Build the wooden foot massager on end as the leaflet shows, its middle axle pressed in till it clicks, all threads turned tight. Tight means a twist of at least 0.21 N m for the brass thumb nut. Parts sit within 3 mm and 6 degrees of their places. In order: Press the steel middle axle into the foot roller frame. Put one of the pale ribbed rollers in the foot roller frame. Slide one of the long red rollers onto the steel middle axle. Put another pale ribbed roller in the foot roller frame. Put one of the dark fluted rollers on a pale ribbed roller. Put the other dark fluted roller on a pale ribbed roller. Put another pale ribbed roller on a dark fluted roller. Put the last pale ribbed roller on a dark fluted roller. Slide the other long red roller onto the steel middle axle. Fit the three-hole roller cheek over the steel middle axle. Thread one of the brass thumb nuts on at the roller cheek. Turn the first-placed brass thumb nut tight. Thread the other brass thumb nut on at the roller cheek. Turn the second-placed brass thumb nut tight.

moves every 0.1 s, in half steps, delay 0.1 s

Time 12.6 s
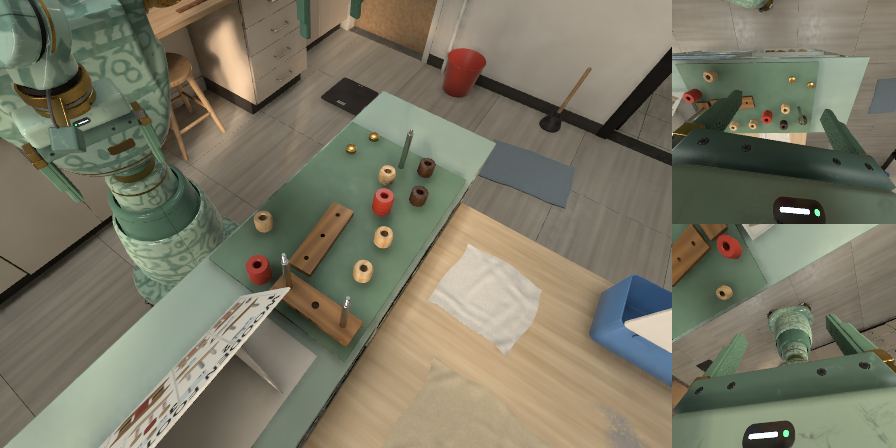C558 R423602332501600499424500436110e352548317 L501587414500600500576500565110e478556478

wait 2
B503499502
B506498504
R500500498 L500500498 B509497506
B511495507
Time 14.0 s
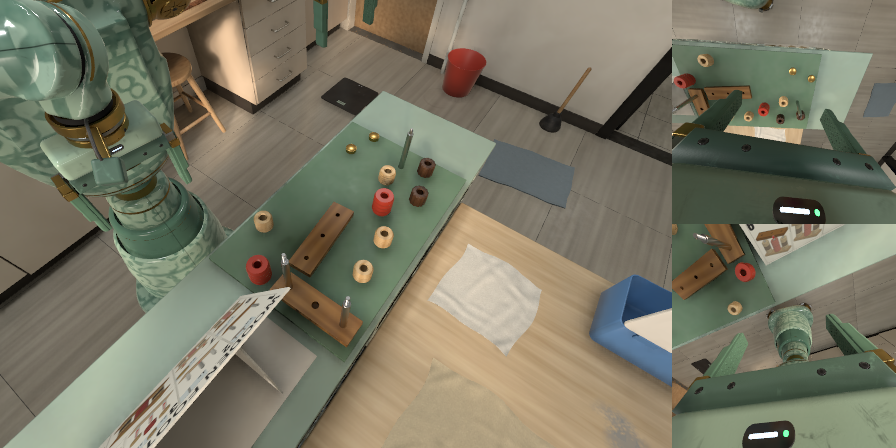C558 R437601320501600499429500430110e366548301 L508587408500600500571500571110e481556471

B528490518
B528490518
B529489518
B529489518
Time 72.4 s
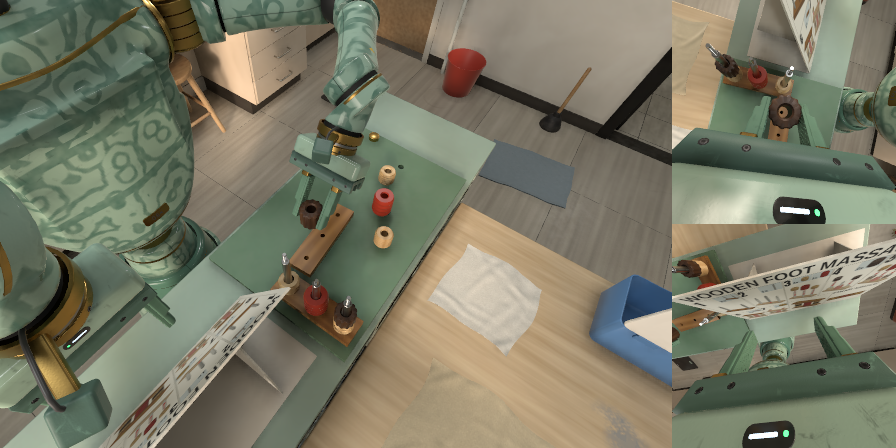C558 R450594267500600499442500418080e380546250 L493623328470584455416500555037e505579424

hold
hold
hold
hold
L492500492
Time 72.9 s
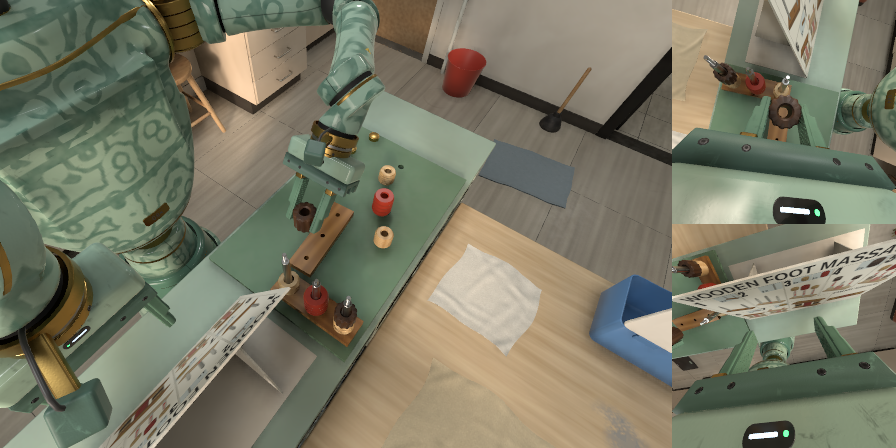C558 R450594267500600499442500418080e380546250 L491622325470584455417500556037e505578422

L482500479
L469500460
L462502446
L467514451
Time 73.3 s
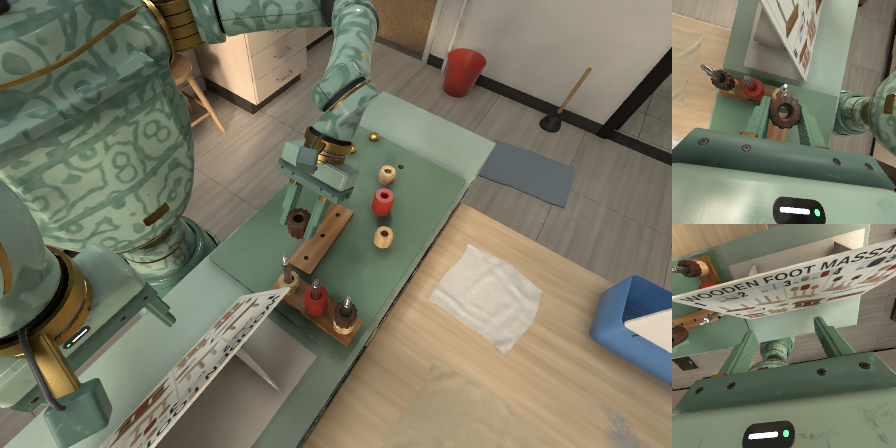C558 R450594267500600499442500418080e380546250 L487622321469584455417500556037e505578417

L477528468
L489546485
L497558497
L498570500
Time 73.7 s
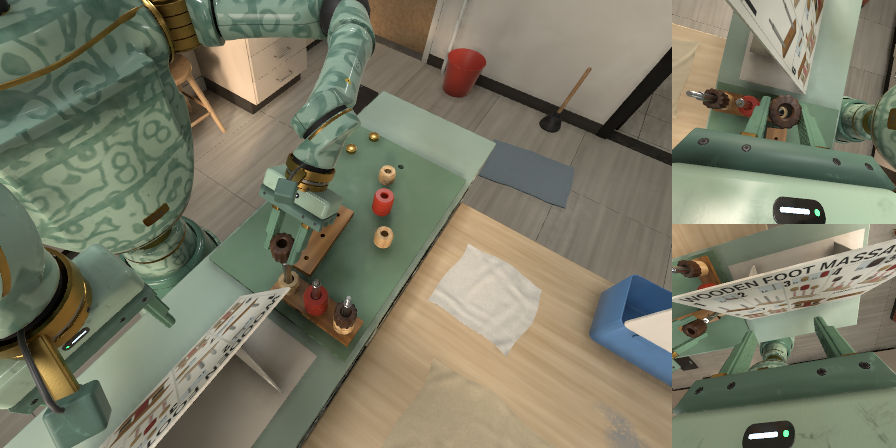C558 R450594267500600499442500418080e380546250 L482628313470584455417500556037e506580409

L500576500
L500578500
L500572500
L500556500
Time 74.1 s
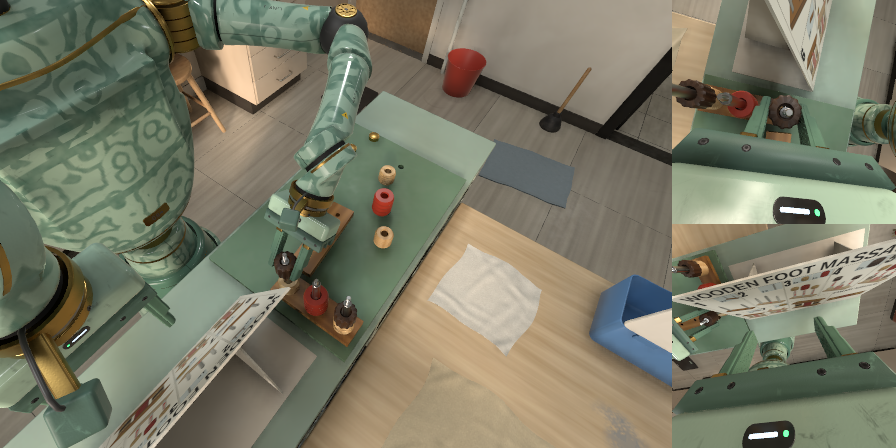C558 R450594267500600499442500418080e380546250 L482643313470584455417500556037e506589409

L500534500
L498516500
hold
hold
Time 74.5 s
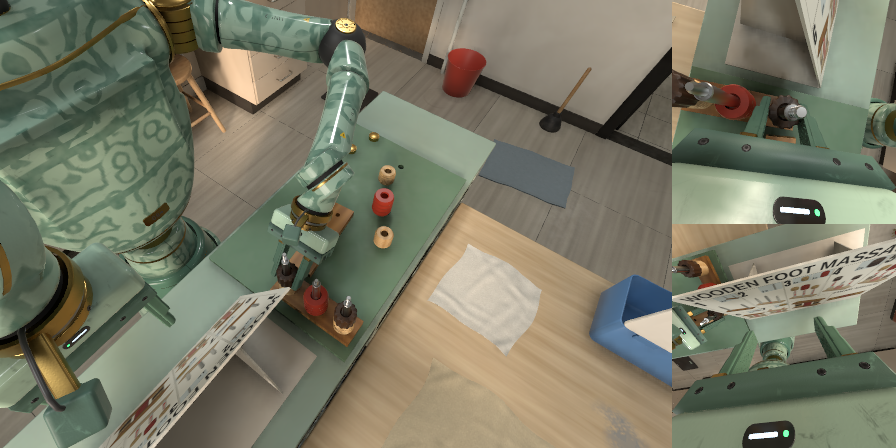C558 R450594267500600499442500418080e380546250 L482652313470584455417500556037e505593408

L500502500500500500510
L500502500500500500509
hold
hold
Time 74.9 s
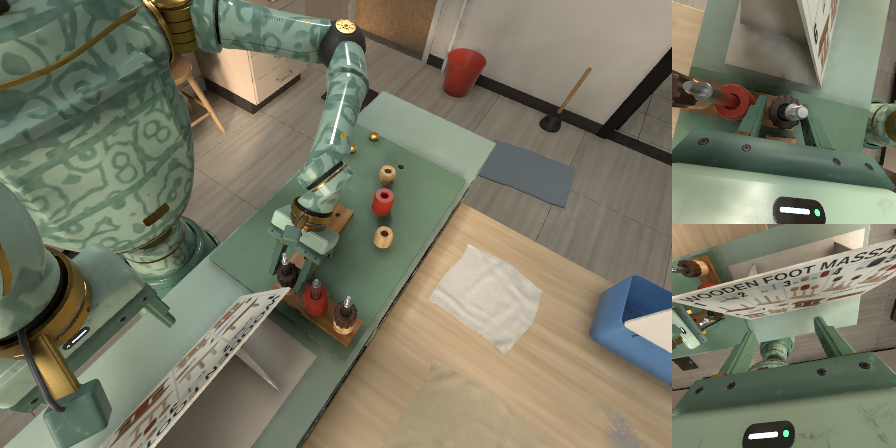C558 R450594267500600499442500418080e380546250 L482652313470584455417500556046e505594408

L500496502
L506494510
L513492522
L528488540
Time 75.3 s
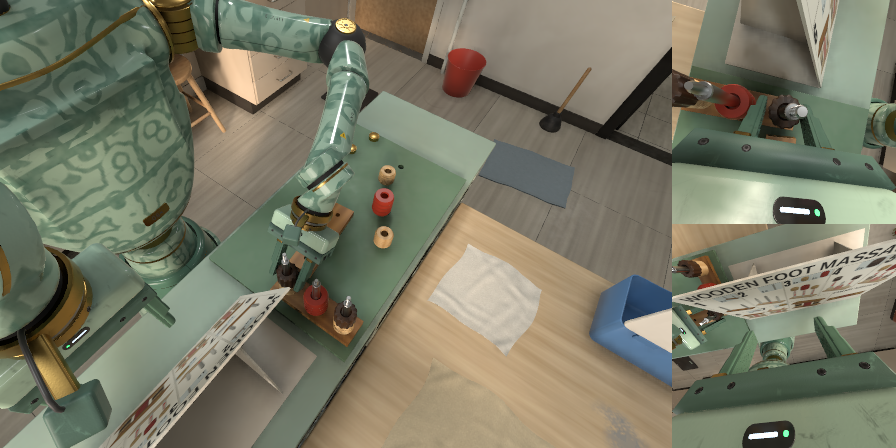C558 R450594267500600499442500418080e380546250 L482652313470584455417500556046e505593409

L540482555
L559486562500496502500
L574494559500490502507
L584500553500488500500
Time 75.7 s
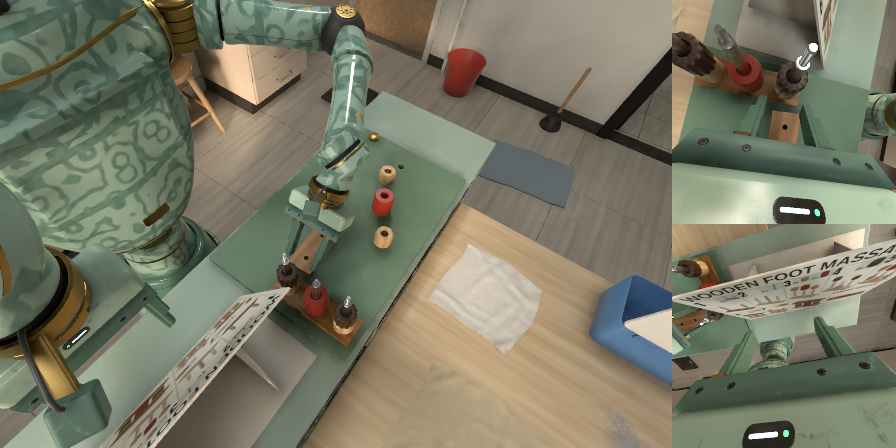C558 R450594267500600500442500418080e380546250 L489649322470584455417501556046e505592420

L589502550500486500500
L589504550502484500500
L589504550502484500500
L587504550500486500500
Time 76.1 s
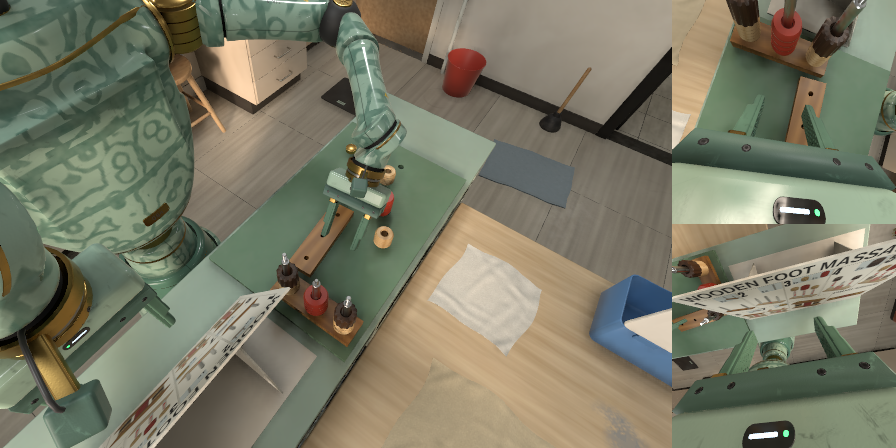C558 R450594267500600500442500418080e380546250 L509649335474584452411500547053e503592430

L587504548500486498500
L581504546500486498500
L573502540500488500500
L553502529500490500500
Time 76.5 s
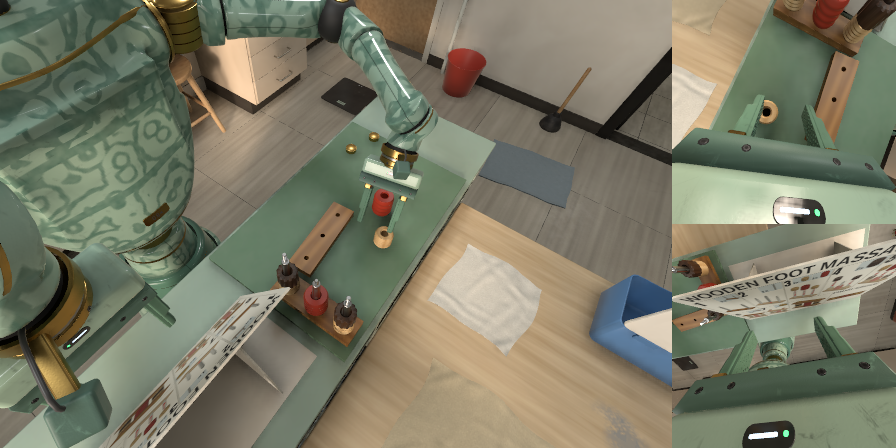C558 R450594267500600499442500418080e380546250 L525650344479584450408500539053e502593434

L533500518
L514500510
hold
hold
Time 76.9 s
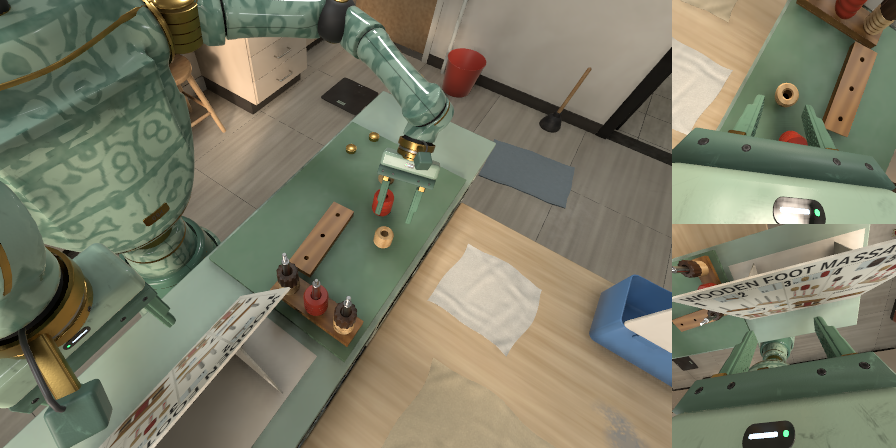C558 R450594267500600499442500418080e380546250 L535650350481584449406500533053e502593435

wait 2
L500500500500504500500
L500500498500510500500
L501498496500520500500
L501498496500530498500
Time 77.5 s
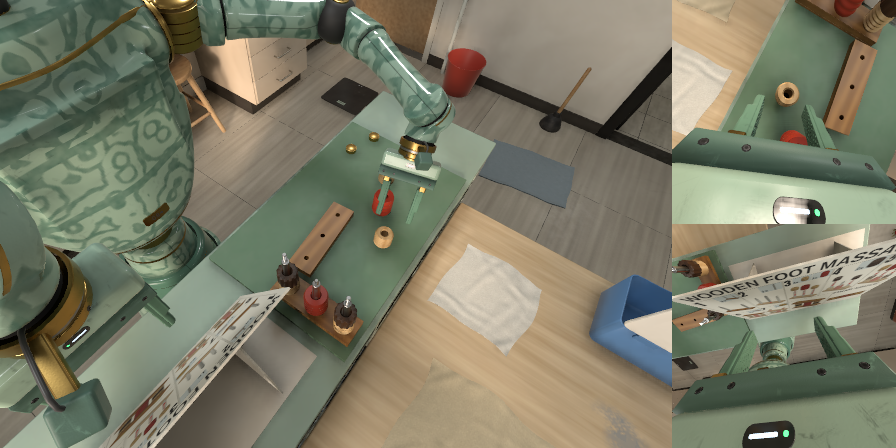C558 R450594267500600499442500418080e380546250 L535651350480584449407500536053e502594434

L501498494499536498500
L501500494500540500500
L501500494500540500500
L503498495500540500500
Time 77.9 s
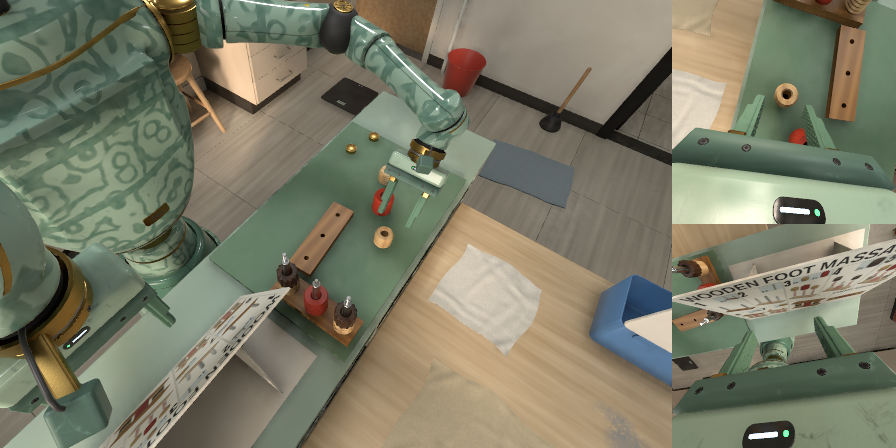C558 R450594267500600499442500418080e380546250 L536651349469584456418500558053e504595425

L503498495500540500500
L503500495500540498500
L501502496500538498500e496510431
L499504496500534498500
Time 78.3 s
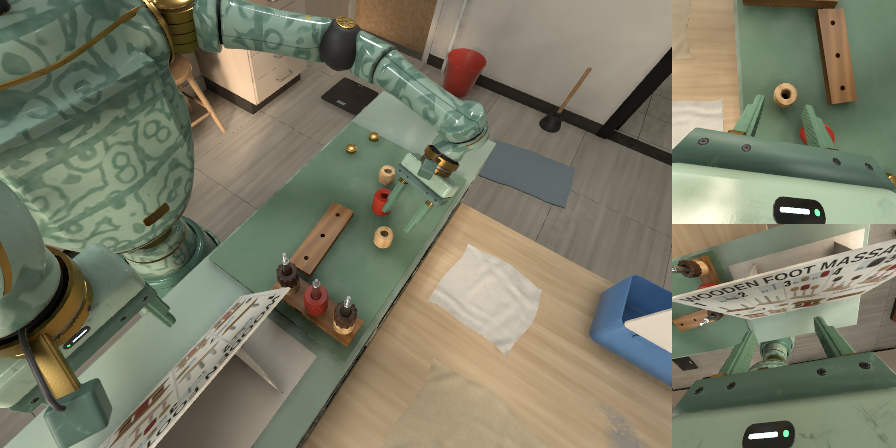C558 R450594267500600499442500418080e380546250 L537650348457584466439500579053e505595412

L491520494500526500500e490522448
L484536490500516500500e491532467
L476550488502508500500
L474550488
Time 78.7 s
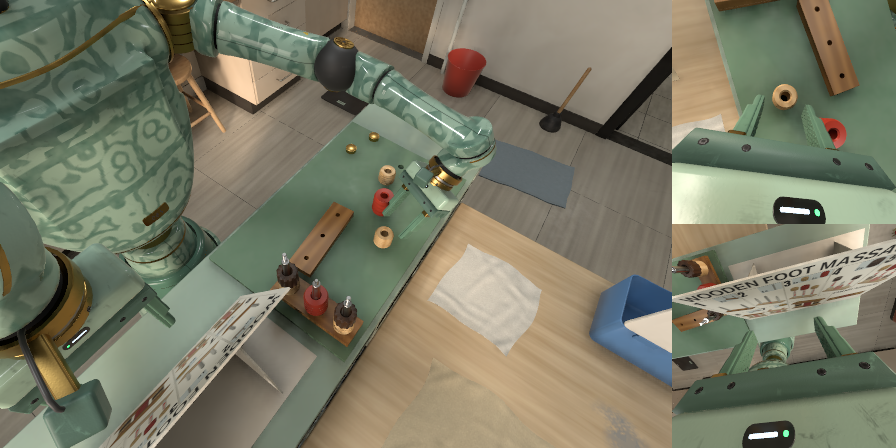C558 R450594267500600499442500418080e380545250 L535654346451584475455500589053e503600401

L476544490
L483532494
L490516498
L496504499
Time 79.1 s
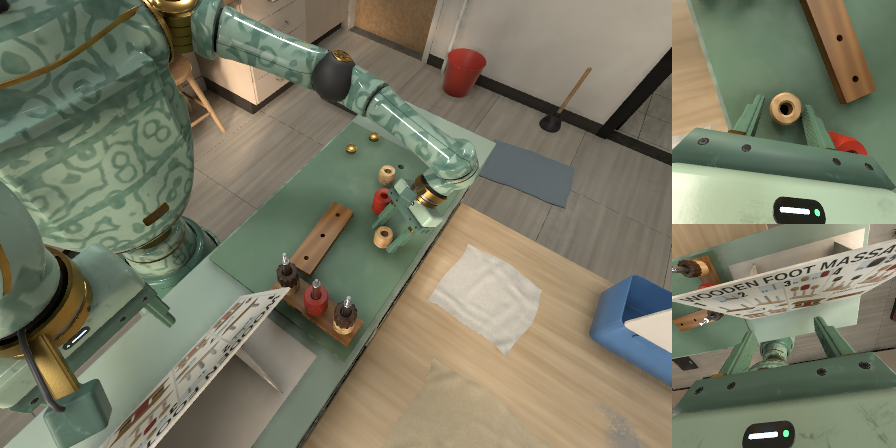C558 R450594267500600499442500418080e380545250 L531664344451584477456500590053e502605401

hold
hold
L500498500500500500460
L500498500500500500460
L500500500498500500461
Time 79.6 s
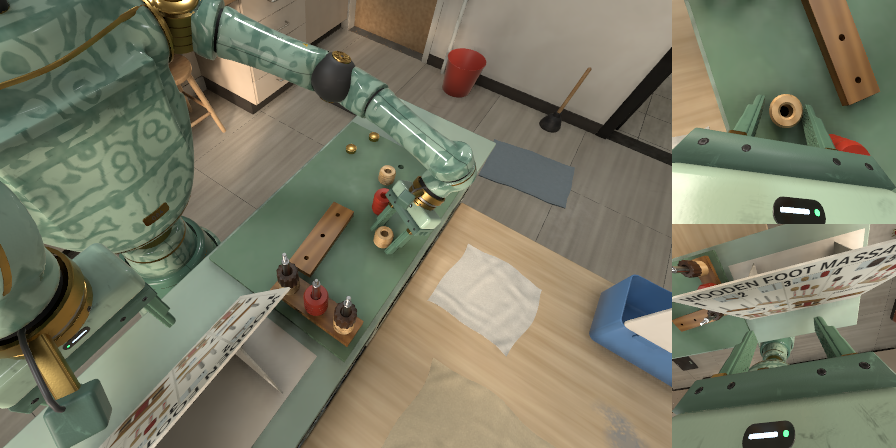C558 R450594267500600499442500418080e380545250 L530664344451584476456500590039e502605401

hold
L498492501500500500500
L498480501
L496460493500496500500
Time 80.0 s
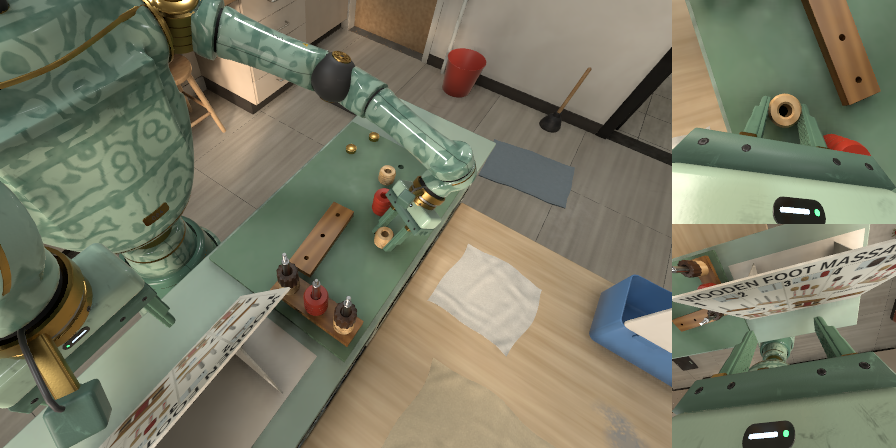C558 R450594267500600499442500418080e380545250 L530664344451584476456500590038e502605402

L491440479500492500500
L483426459500484500500
L475424441500476500500
L472426429500470502500
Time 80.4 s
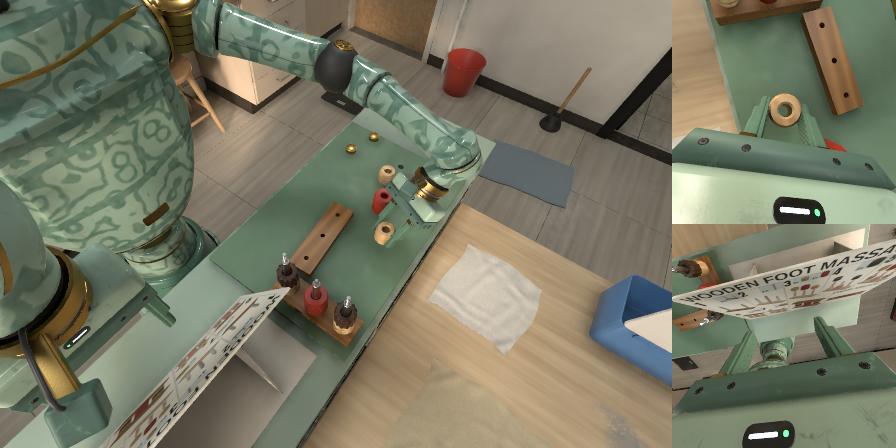C558 R450594267500600499442500418080e380545250 L529653339453584473451500587038e503601405

L471426425500470502500
L471426425500470500500
L471426425500468500500
L470428429500470500500
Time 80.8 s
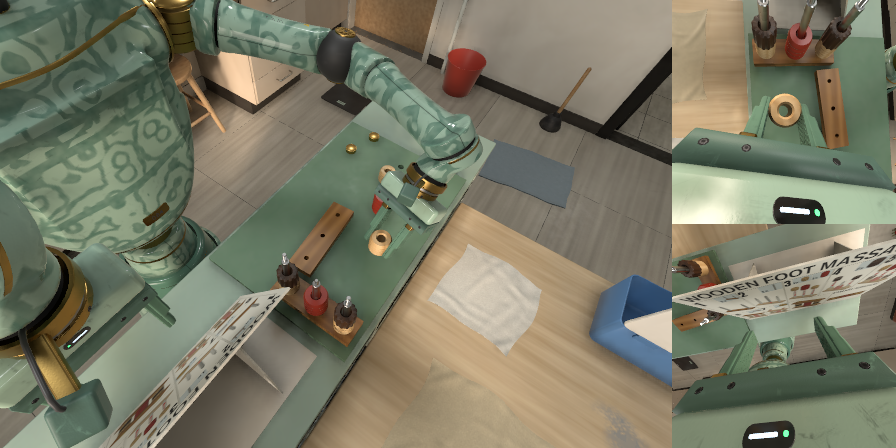C558 R450594267500600499442500418080e380545250 L523638324460584464433500574038e504594403

L473432434498472500500
L478444445498476500500
L485462461498484500500
L491478479500492502500
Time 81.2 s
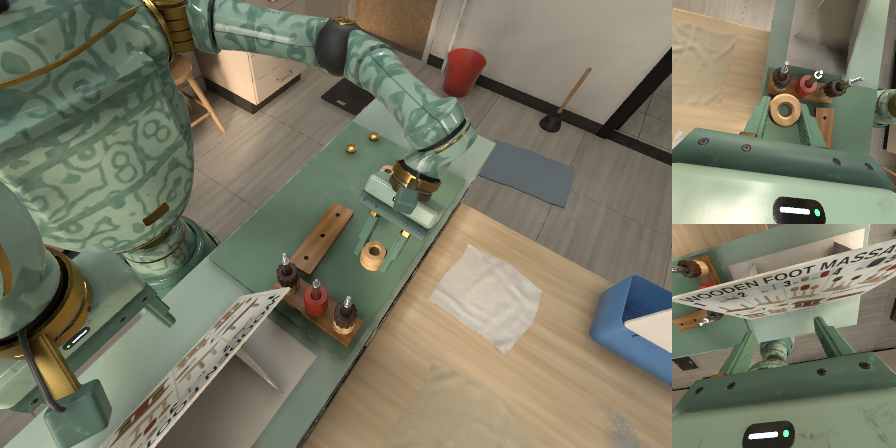C558 R450594267500600499442500418080e380545250 L518624310468584456419500559038e504587398

hold
hold
hold
L492500492
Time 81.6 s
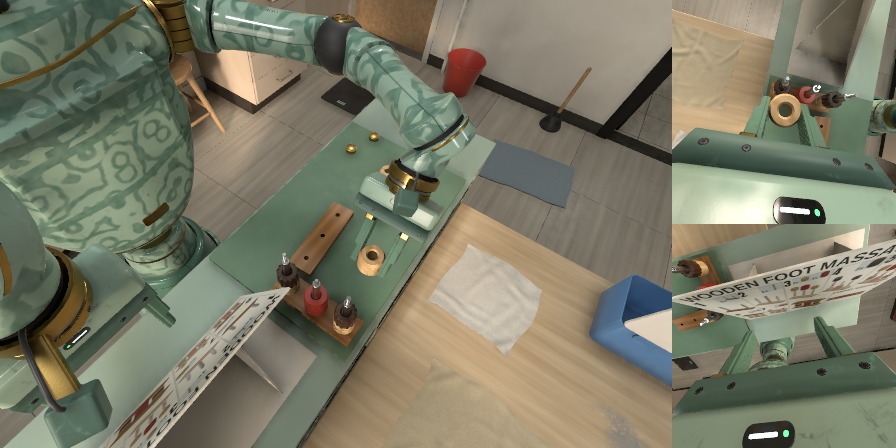C558 R450594267500600499442500418080e380545250 L517622307469584455417499556038e504586396

L484500480
L472500460
L465500450
L466512455
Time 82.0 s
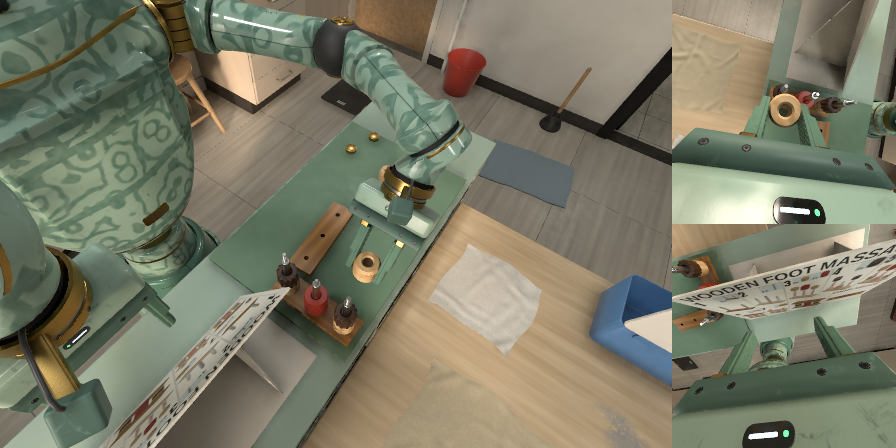C558 R450594267500600499442500418080e380545250 L514622303469584455417499556038e503586393

L476528470
L489546485
L497558497
L498564500
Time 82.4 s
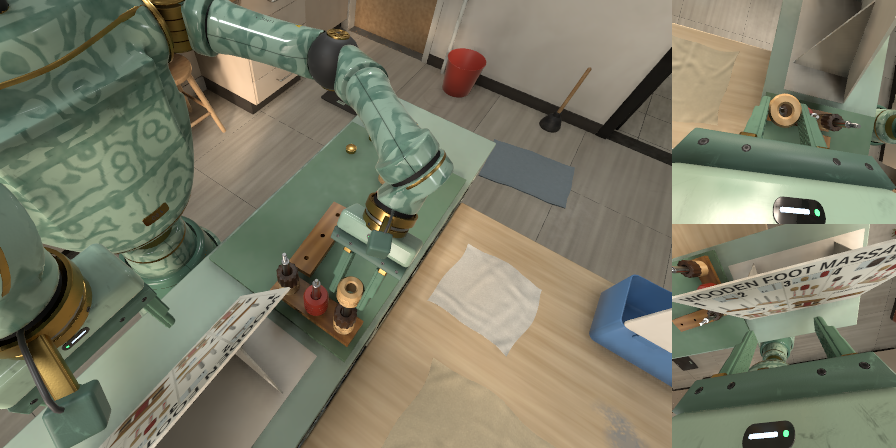C558 R450594267500600499442500418080e380545250 L509628296469584455417499556038e501589387

L500562500
L500550500
L500534502
L500518502
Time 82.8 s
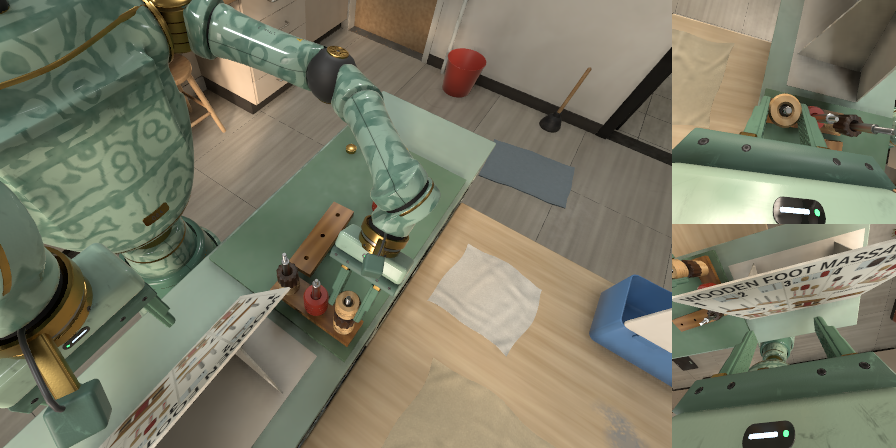C558 R450594267500600499442500418080e380545250 L509640296469584455418499557038e501596387

hold
hold
hold
L500500500500500500510
